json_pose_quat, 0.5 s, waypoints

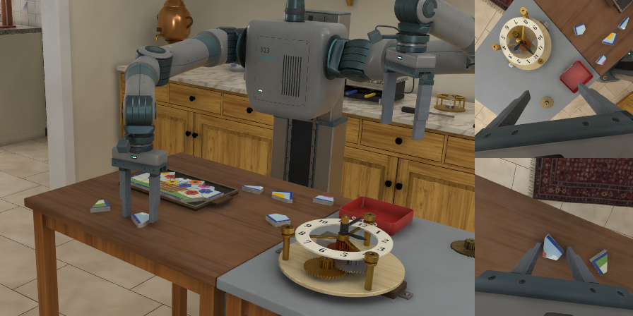R 779 -18 20, 0 0 -100, 12 -99 0, 66. L 530 524 283, 0 0 -100, -67 -74 0, 125. Base. Camera 1874 923 607, -82 -50 -29, -53 85 4
{"right": {"position": [0.779, -0.018, 0.020], "rotation": [0.001, 0.998, 0.062, -0.001], "gripper": 0.066}, "left": {"position": [0.530, 0.524, 0.283], "rotation": [0.002, 0.933, -0.359, 0.001], "gripper": 0.125}, "base": [0.000, 0.000, 0.000]}

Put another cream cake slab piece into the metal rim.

{"right": {"position": [0.779, -0.018, 0.019], "gripper": 0.049}, "left": {"position": [0.530, 0.524, 0.282], "rotation": [0.001, 0.933, -0.359, 0.001]}}
